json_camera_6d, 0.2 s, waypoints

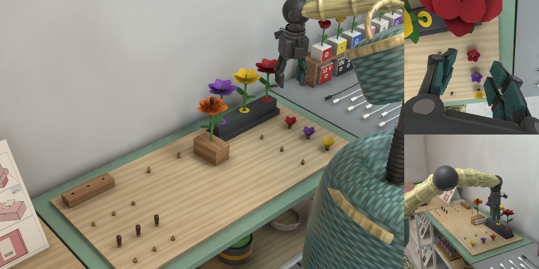R 280 -178 1899, -1 82 57, 97 -14 21, 58. Base. Camera 1126, 0 -82 -57
{"arm": {"position": [0.280, -0.178, 1.899], "rotation": [-0.257, -0.553, 0.793, 0.966, -0.142, 0.214], "gripper": 0.058}, "base": [0.000, 0.000, 0.000]}

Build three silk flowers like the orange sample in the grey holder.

{"arm": {"position": [0.288, -0.136, 1.917], "rotation": [-0.320, -0.538, 0.780, 0.947, -0.177, 0.267], "gripper": 0.057}, "base": [0.000, 0.000, 0.000]}
